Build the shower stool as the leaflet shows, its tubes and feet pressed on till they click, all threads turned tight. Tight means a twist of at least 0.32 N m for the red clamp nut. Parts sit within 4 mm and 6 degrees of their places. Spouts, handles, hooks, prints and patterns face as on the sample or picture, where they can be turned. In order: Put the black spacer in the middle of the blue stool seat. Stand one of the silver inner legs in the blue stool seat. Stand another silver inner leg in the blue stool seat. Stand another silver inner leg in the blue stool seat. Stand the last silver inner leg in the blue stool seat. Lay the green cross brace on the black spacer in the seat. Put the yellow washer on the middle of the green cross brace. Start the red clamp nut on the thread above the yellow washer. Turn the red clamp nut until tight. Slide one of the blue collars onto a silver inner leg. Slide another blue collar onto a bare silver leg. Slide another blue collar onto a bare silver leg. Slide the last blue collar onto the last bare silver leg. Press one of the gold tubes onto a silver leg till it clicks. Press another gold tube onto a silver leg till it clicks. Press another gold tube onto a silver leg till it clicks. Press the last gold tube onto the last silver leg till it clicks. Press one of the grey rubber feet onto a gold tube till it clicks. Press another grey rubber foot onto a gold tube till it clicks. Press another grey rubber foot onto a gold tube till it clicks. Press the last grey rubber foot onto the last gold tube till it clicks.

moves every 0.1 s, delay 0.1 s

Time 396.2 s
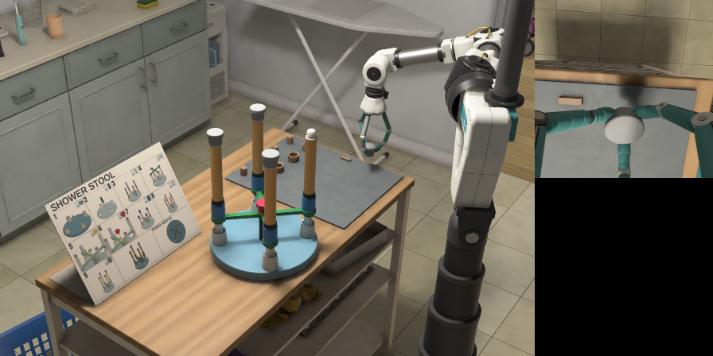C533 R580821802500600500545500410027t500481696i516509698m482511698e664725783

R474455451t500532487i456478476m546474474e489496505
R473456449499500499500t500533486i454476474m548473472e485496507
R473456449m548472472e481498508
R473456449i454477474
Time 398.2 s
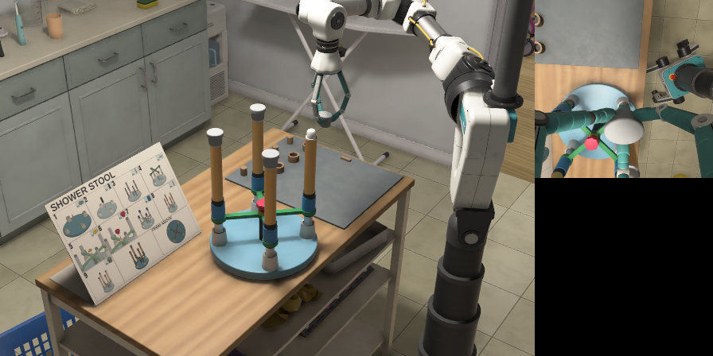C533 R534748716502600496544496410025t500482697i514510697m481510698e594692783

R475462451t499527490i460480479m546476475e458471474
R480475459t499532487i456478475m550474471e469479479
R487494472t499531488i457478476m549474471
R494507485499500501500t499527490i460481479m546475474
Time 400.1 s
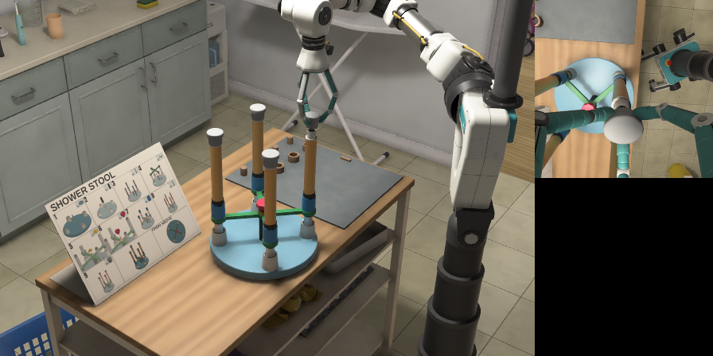C533 R527745703503600495544495411027t500480697i516510697m481510698e579685775

R501513499
R501513499
R501513498t499519494m536481483
R501513498t499520493i471487488
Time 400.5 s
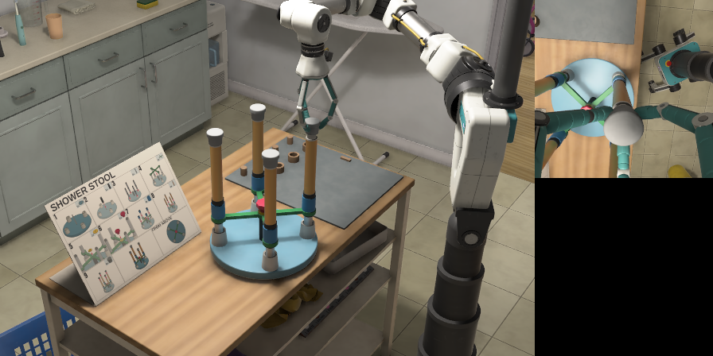C533 R527750703503600495544494411030t500479698i517511698m481511698e579687775

R501513498t499522492i469485486m538480481
R501513499t499524492i466484485m540478480
R501513499t499525491i464483483m541477478
R501514499t499528490i459479480m546474475
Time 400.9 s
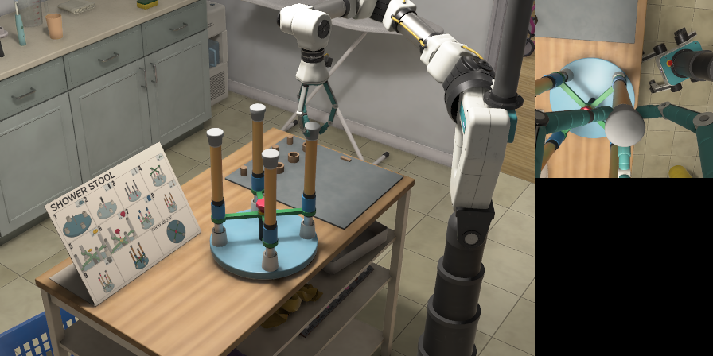C533 R527753703502600495544495411030t500480697i518511698m481512698e579688776

R501515500t500535485i455473475m546473475
Rt500537484i453472473m547472474
hold
hold
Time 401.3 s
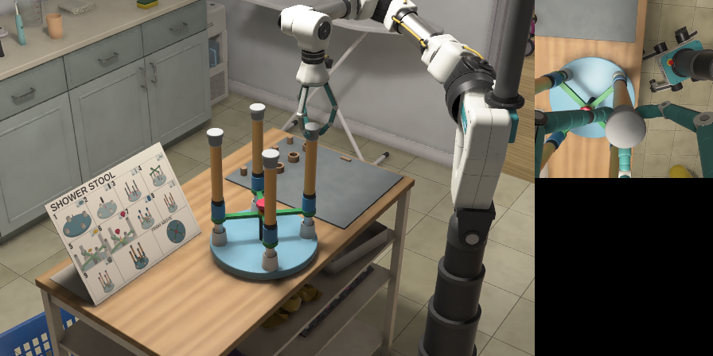C533 R527753703502600495544494411030t500481696i518511697m481513697e579689776

hold
R501507500
R501503500
R501499500
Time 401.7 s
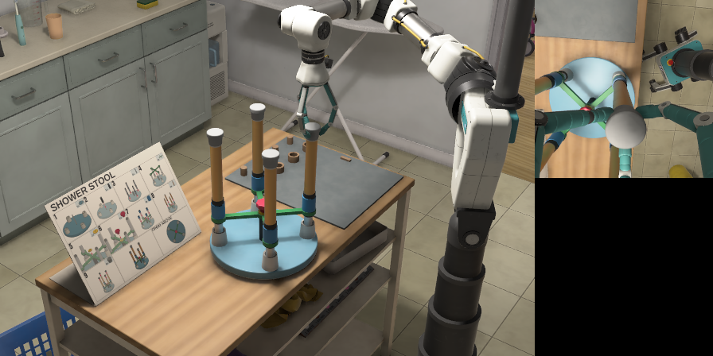C533 R527753703502600495544494411030t500481696i518511698m481513697e579689776

R501496499
R502496499
R502496498
hold
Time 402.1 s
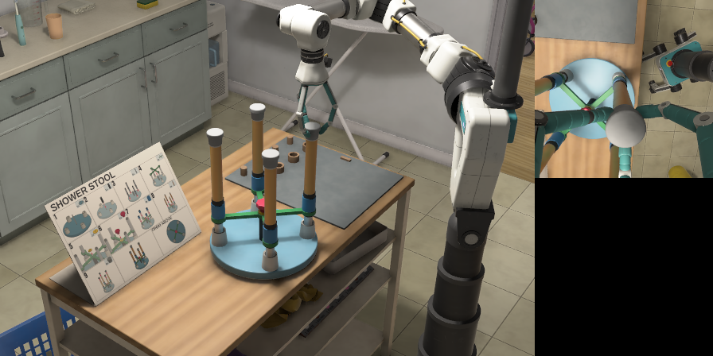C533 R526753703503600495544494411030t500480696i519511698m481513698e579689776

hold
Rt500519494i474485490m526484490
R502498497t500501500i500500501m500500501
Rt500499500i501500500m499500500
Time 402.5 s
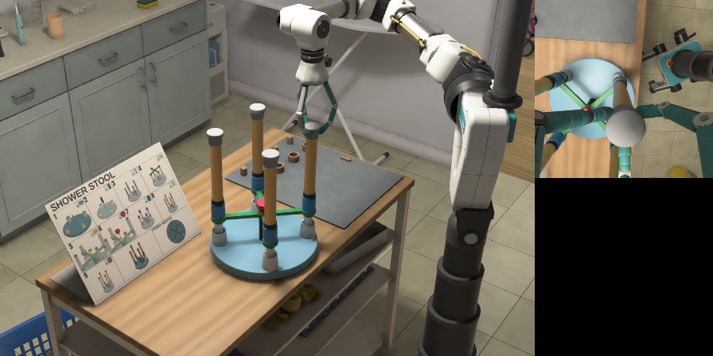C533 R527753703503600495544494411033t500479697i519512699m480513698e579688776

R502498497t500499499i501500499m499501499
R501490498t500499499i501501499m500501499e504495501
R503479498t500499500i501501500m499501500
R511467497t500490501i509506500m492504500
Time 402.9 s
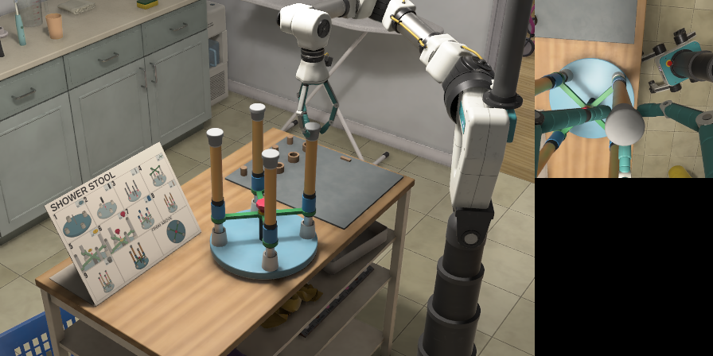C533 R527751703503600495544494411042t500474697i523514699m475516699e579687775

R523458495t500486502i512507500m490504500
R541464494t500486502i510506501m491504501
R554473493t500495501i504502501m496501501
R559481493t500501500
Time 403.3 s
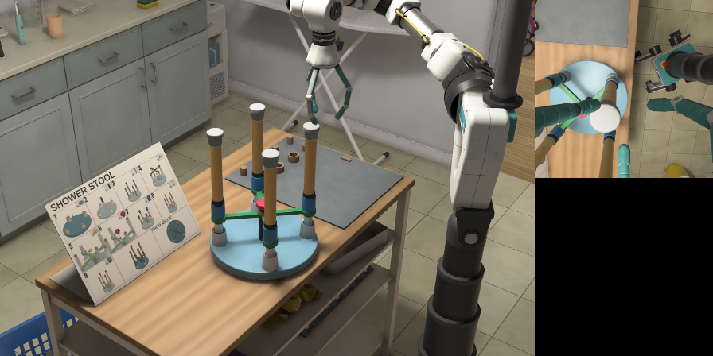C533 R541738701502600495544495411067t500460699i534520700m466520699e584683777

R557484493t500502500i499499500m501499500e529499513
R546488494
R534491495
R519495497
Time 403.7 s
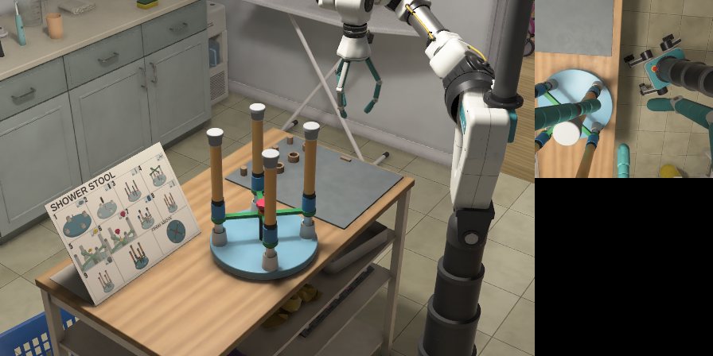C533 R555734700502600495544495411065t500461699i534519700m466519699e592682780

R509497498
hold
R501499498
hold
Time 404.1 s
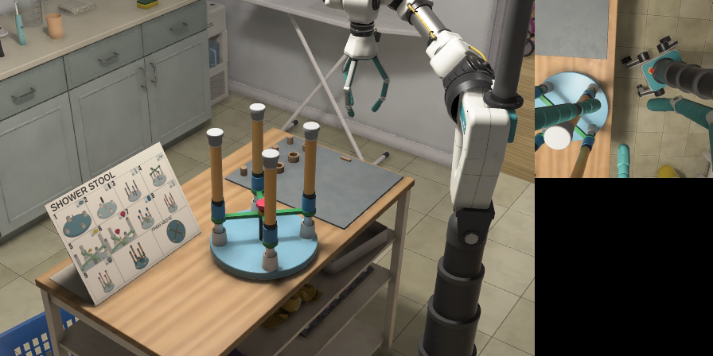C533 R557734700503600495544494411065t500461699i533519700m466519699e592682780

hold
hold
hold
hold
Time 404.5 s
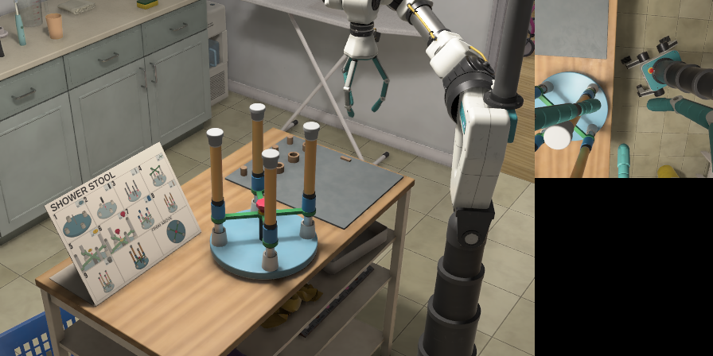C533 R557734700503600495544494411065t500461699i533519700m466519699e592682780

hold
hold
hold
hold
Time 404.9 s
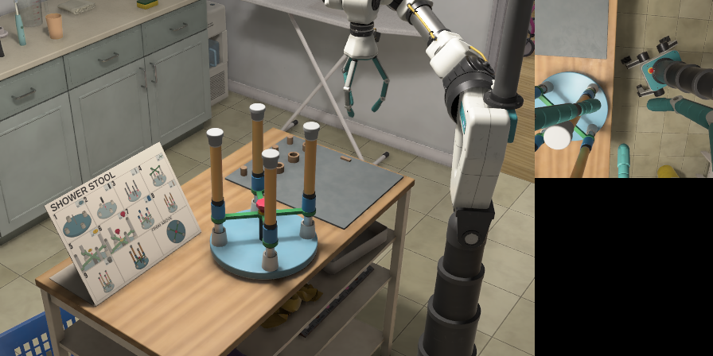C533 R557734700503600495544494411065t500461699i533519700m466519699e592682780

done
